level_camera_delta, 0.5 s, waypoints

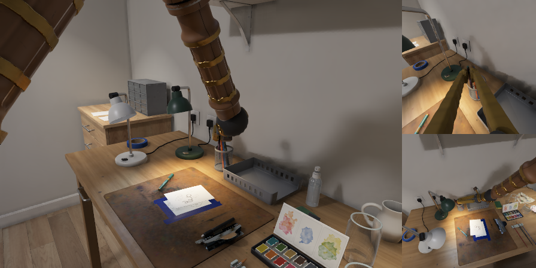R 82 342 1018, -4 45 89, 100 0 4, 6. Camera 1254, 0 31 95, 100 -1 0

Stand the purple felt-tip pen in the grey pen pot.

R499536499500500500512
